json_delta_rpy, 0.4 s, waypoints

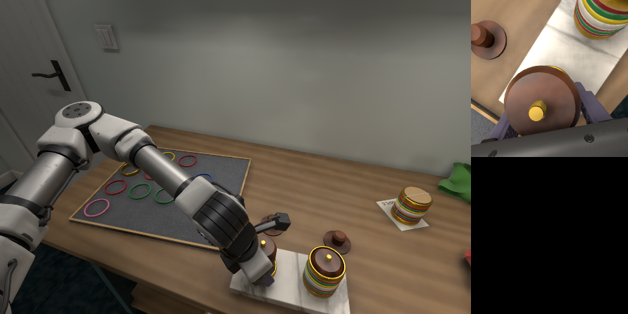R 545 -281 43, 27 -21 -94, -63 -78 0, 67. Base. Camera 285 -335 538, 75 29 -60, 34 -94 -2

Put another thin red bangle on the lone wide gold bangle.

{"arm": {"position": {"x": -0.4, "y": -0.4, "z": -0.6}, "grip": 0.71}}
